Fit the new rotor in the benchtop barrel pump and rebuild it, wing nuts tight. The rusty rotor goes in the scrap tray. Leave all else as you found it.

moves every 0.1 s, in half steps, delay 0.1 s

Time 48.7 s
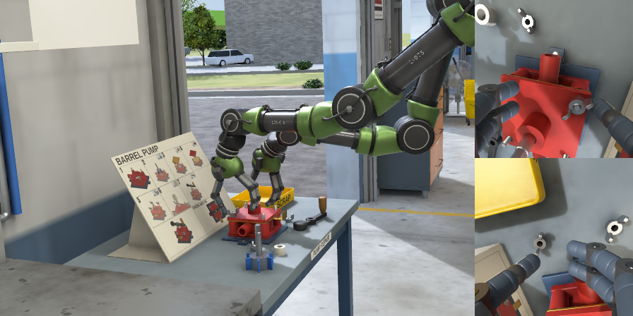C511 R517616700488599507582514444027t500477645i512521647m488521647e621570681 L497610658523597491410525536073t500547645i512457647m488457647e572540610

R619472447516480525500 L563498486t500497500
R610482452516480525500 L560498515
R593490461516480525500 L541498542t500494501
R571494471514482526500 L518498559t500494501
R545498483510486519500 L487498559
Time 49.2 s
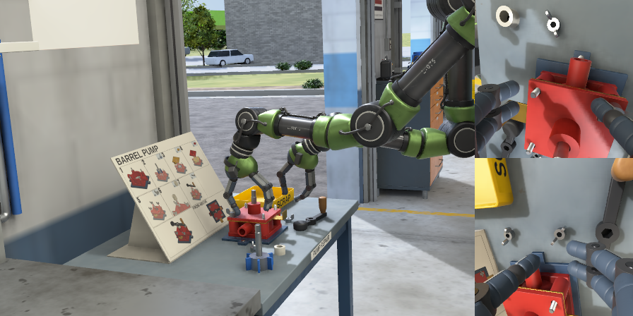C511 R537611691469594515584534458027t500477645i512521647m488521647e652574679 L506610657522597491410524535072t500546645i512457647m488457647e580550606

L463498549t500497500
L448498521t500501500
L442498490t500503500
L456498460t500505500
L479498441
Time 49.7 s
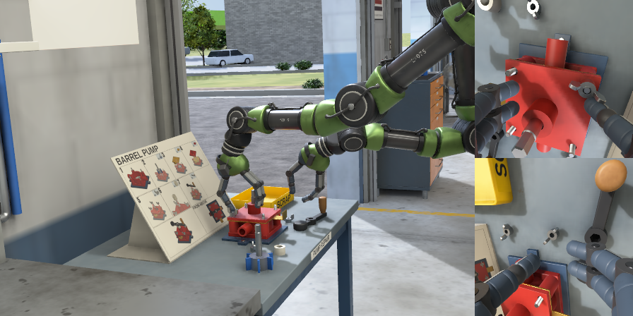C511 R541611690463591516583541463027t500477645i512521647m488521647e662573680 L499610664523597490410525536066t500541646i512457647m488457647e573539613

L511496437t500504500
R504496495 L539498447t500503500
L558498473
L563498502t500498500
L549498532
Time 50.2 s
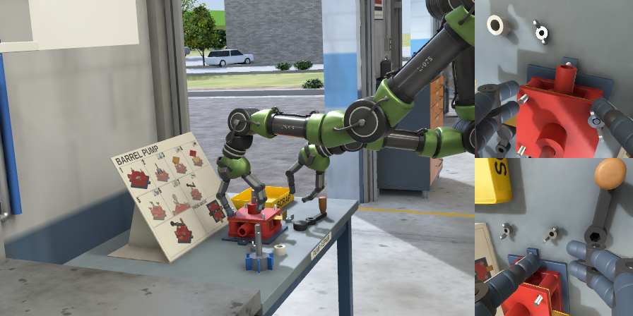C511 R541611690463591516583541463027t500477645i512521647m488521647e663573680 L502610655522597491410524536075t500549646i512457647m488457647e577547606

L528498553t500495500
L499498562t500495500
L471498556
L452498533
L443498504
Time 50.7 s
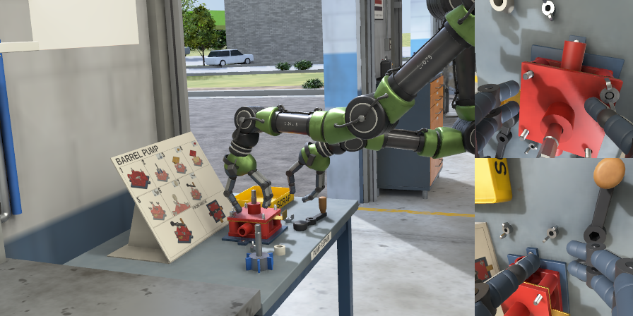C511 R541610689463591516583541463027t500477645i512521647m488521647e662573680 L504610663522597491410524535066t500540645i512457647m488457647e578546610

L452496469t500504500
L471496445t500504500
L500496436t500504500
L528498442t500503500
L552498463
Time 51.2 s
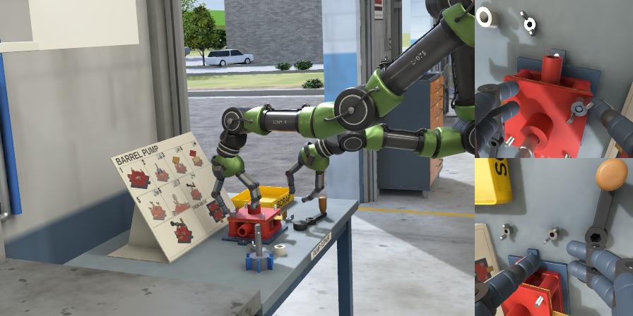C511 R541611690463591516583541463027t500477645i512521647m488521647e663573680 L497609658522597491410524536071t500546645i512457647m488457647e572541610

L563498491
L556498524t500497500
L539498547
L510498561t500495500
L482498560
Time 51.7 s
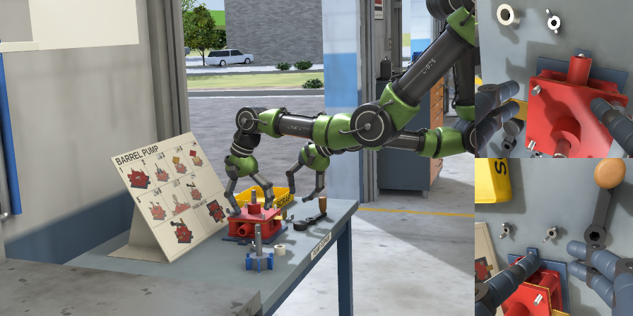C511 R541610689463591516583541463027t500477645i512521647m488521647e663573680 L506609658522597491410524535071t500545645i512457647m488457647e580550606

L457498539
L444498514
L450496484t500501500
L465496464
L483496457t500501500
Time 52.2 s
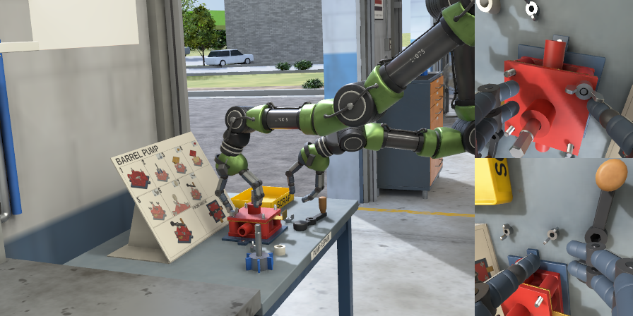C511 R541611690463591516583541463027t500477645i512521647m488521647e663573680 L498609662523597490410525536069t500543645i512457647m488457647e572538612

L497496461
L505498475
hold
L503498494
hold
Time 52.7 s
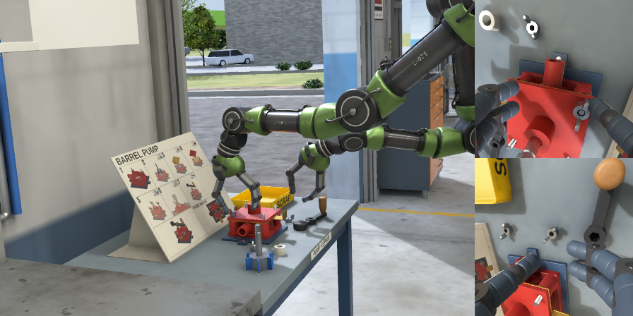C511 R541611690463591516583541463027t500477645i512521647m488521647e663573680 L497609658522597491410524536069t500544645i512457647m488457647e573541609

hold
hold
hold
hold
hold
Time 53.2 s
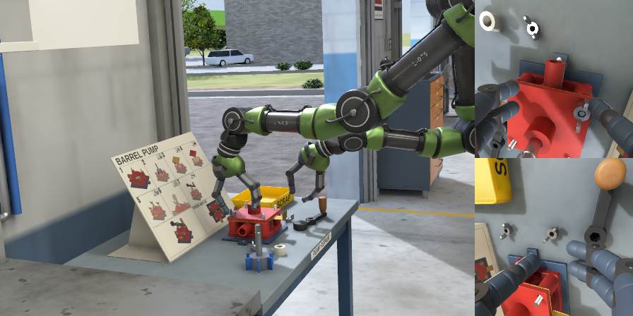C511 R541611690463591516583541463027t500477645i512521647m488521647e663573680 L497609657522597491410524536069t500544645i512457647m488457647e573542609

hold
L487502514501500502500t500495500i500505500m500505500
L475506525503500505500
L468510533506500515500t500495500m500505500
L471514531511500524500t500495500i500505500m500505500
L485518522513500532500t500495500i500505500m500505500
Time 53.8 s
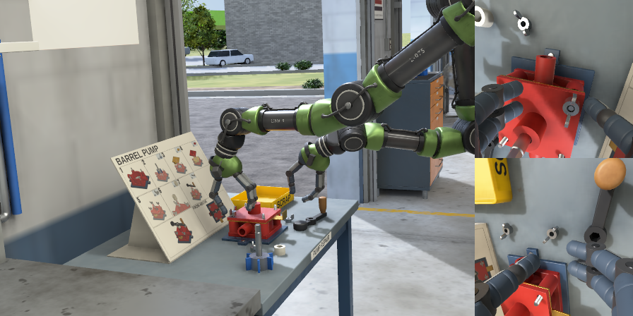C511 R541611690463591516583541463027t500477645i512521647m488521647e663573680 L494610660520598492409522536061t500539645i512461647m488461647e570537611

L496516509515500537500t500495500i500505500m500505500
L503510501512500530500t500495500i500505500m500505500
L505504497t500495500i500505500m500505500
Lt500495500i500506500m500505500
Lt500495500i500506500m500506500
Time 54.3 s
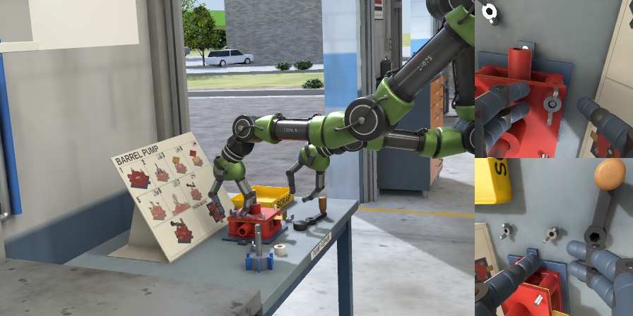C511 R541610690463591516583541463027t500477645i512521647m488521647e663573680 L492613663500600499407501537045t500531645i512469647m488469647e578547607

Lt500495500i500506500m500506500
Lt500495500i500506500m500506500
Lt500495500i500506500m500506500
Lt500495500i500506500m500506500
Lt500495500i500506500m500506500
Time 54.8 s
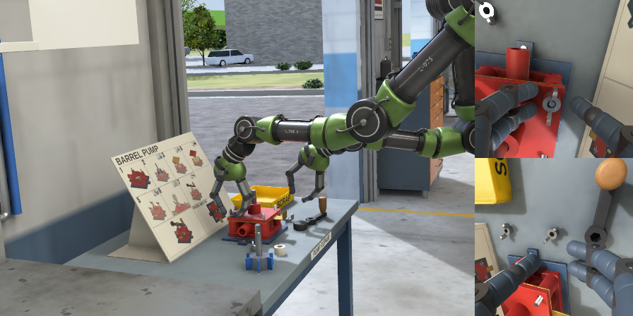C511 R541611690463591516583541463027t500477645i512521647m488521647e663573680 L492613663500600500407500537029t500524645i512478647m488478647e579548607

Lt500495500i500506500m500506500
Lt500495500i500506500m500506500
Lt500495500i500506500m500506500
Lt500495500i500506500m500506500
Lt500495500i500506499m500506499
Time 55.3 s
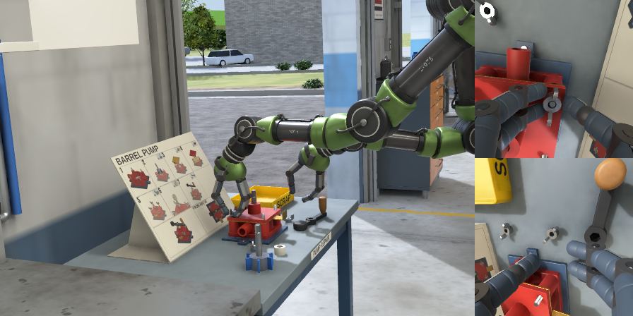C511 R541611690463591516583541463027t500477645i512521647m488521647e662573680 L492613663500600500407500537013t500516645i512486647m488486647e579548607

Lt500499500i500506499m500506499
Lt500496498i500503498m500503498
Lt500491496i500507497m500507497
Lt500485493i500510495m500510495
Lt500485493i500511495m500511495
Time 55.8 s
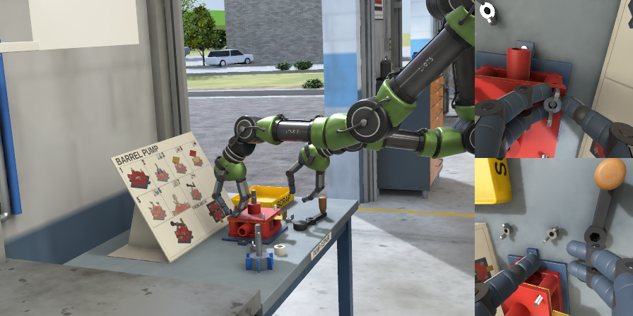C511 R541611690463591516583541463027t500477645i512521647m488521647e663573680 L492613663500600500407500537008t500514645i512489646m488489647e579548607

Lt500487494m500512495
L504496498i500510496
L504494498
L504490498
L502488499
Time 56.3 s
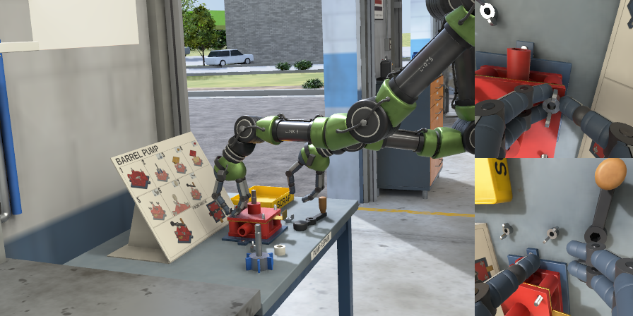C511 R541611690463591516583541463027t500477645i512521647m488521647e663573680 L492613663500600500407500537006t500513644i512490646m488489646e579548607

L502482499
L500476496
L497472481500494500500
L490476460500488500500
L477488433500482500500
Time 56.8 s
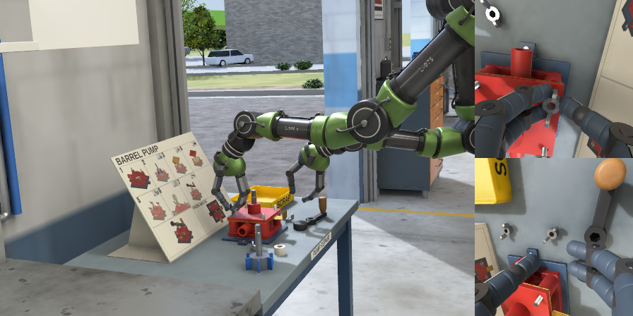C511 R541611690463591516583541463027t500477645i512521647m488521647e663573680 L491609662500600499407500536006t500513644i512490646m488489646e579548607

L470506411500480500500
L468534406500478500500
L472562415500478500500
L480576438500478500500
L487580459500480500500
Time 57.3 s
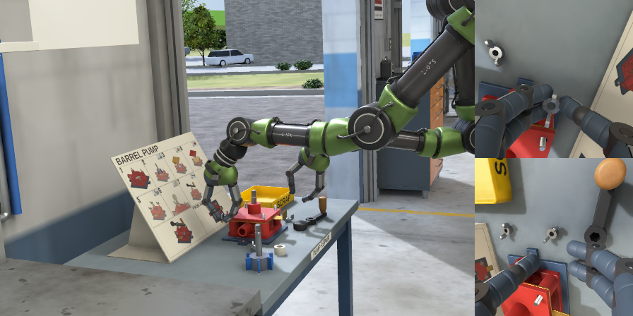C511 R541611690463591516583541463027t500477645i512521647m488521647e663573680 L486614647500600500403500523006t500513644i512490646m488489646e578550601

L495572478
L499564489
L502550495
L501534497501498502500
L504520498
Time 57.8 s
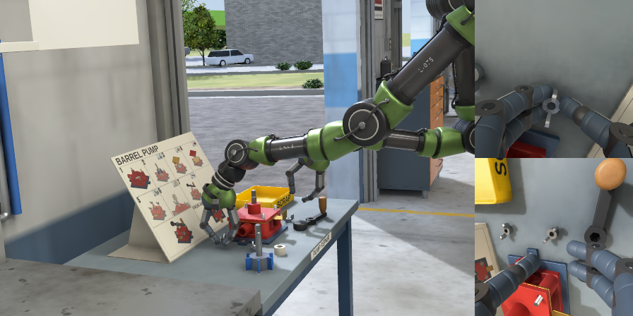C511 R541611690463591516583541463027t500477645i512521647m488521647e663573680 L484627643501600500401501516006t500513644i512490646m488489646e575548601

hold
hold
hold
L502500499t500491497i500507498m500510496
L502498499t500497499i500502499m500503499
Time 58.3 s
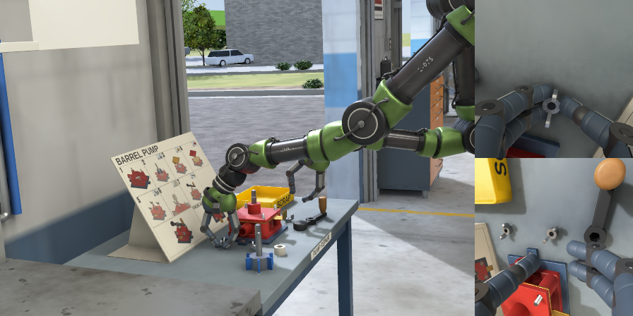C511 R541611690463591516583541463027t500477645i512521647m488521647e663573680 L484629643500600500401500515006t500513644i512490646m488489646e574547601

L502494499t500501500i500499500m500499500
L502490499t500502500i500498500m500498500
L502478499t500503500i500497500m500496500
L504468498t500504500i500496500m500496500
L504460498t500513500i500485500m500486500
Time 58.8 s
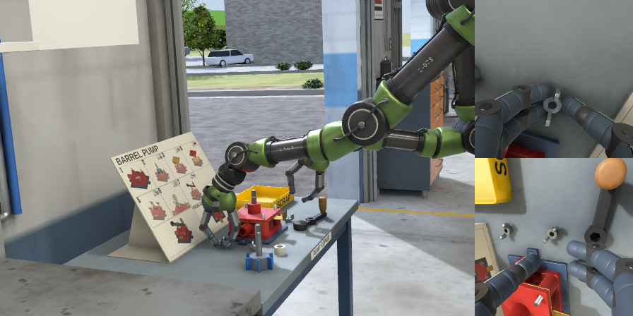C511 R541611690463591516583541463027t500477645i512521647m488521647e662573680 L484628643500600500401500515013t500517645i512487646m488486646e575548601

L505458497t500515500i500483500m500484500
L517450498500502500500t500511501i500486500
L534440500500504500500
L561424503500506500500t500502500
L583408514500506500500t500501500
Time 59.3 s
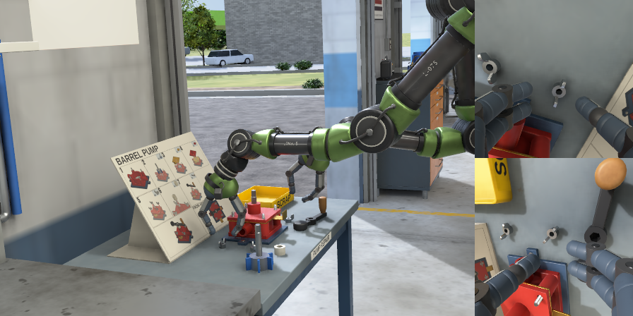C511 R541611690463591516584541463027t500477645i512521647m488521647e663573680 L487619643500600500401500516044t500531646i512470646m488470647e579552599

L599406533500506500500
L605412552500506500500
L598434581499508498500
L581458604
L542484616499508498500
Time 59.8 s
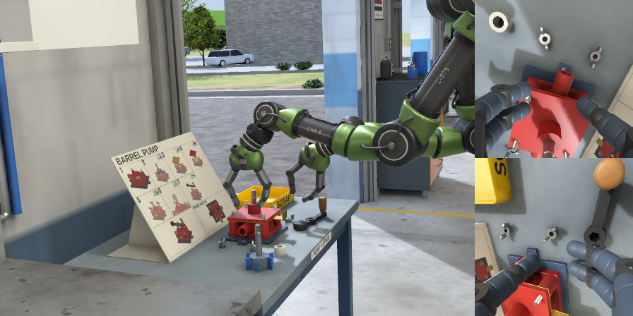C511 R541610690463591516583541463027t500477645i512521647m488521647e662573680 L505603652499600500402499521045t500532645i512469646m488469647e591560598

L507506610
L490534578
L490552544
L497556515
L501546502503502501500
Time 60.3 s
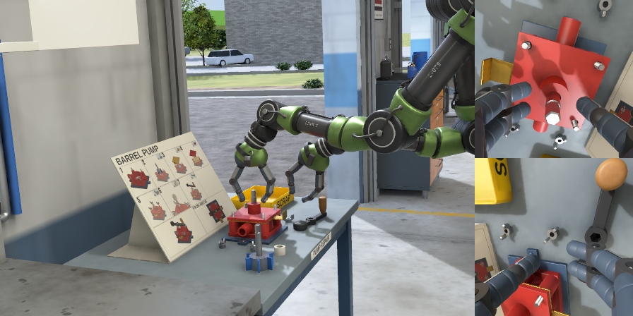C511 R541611690463591516583541463027t500477645i512521647m488521647e662573680 L507607669500600499403501523045t500532645i512469646m488469647e589554608

L504528498
hold
hold
hold
hold
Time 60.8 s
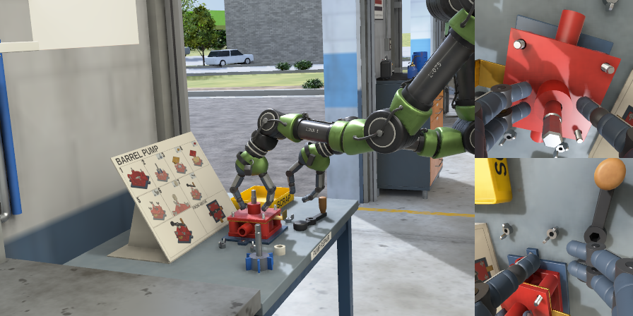C511 R541611690463591516583541463027t500477645i512521647m488521647e662573680 L507612669500600500403500524045t500532645i512469646m488469647e589554608

hold
Rt500504500i500496500m500496500 L501500497t500495500i500505500m500505500
R501498497
Rt500502500i500499500m500499500 Lt500495500i500505500m500505500
R501498497t500507498i500494498m500494498 Lt500495500i500505500m500505500
Rt500501500i500499500m500499500 Lt500495500i500505500m500505500
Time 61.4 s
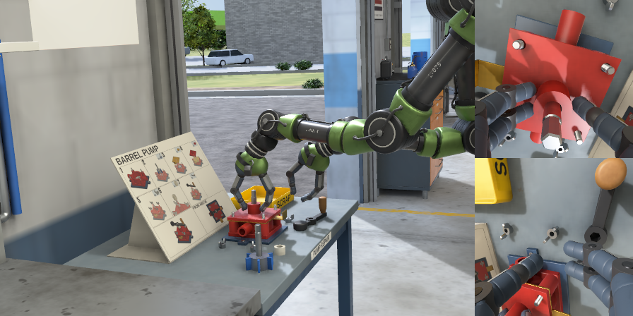C511 R541611690463591516583541463021t500481645i512518647m488518647e662573680 L507612669500600500403500524035t500527645i512474646m488474646e589554608

Rt500506498i500494498m500495498 Lt500495500i500505500m500505500
Rt500498501i500501501m500502501 Lt500499500i500505500m500505500
Rm500501501 Lt500495498i500504499m500504499
L502500499t500483494i500512496m500513496
Lt500472487i500520492m500521492
L502496499t500469485i500523491m500523491
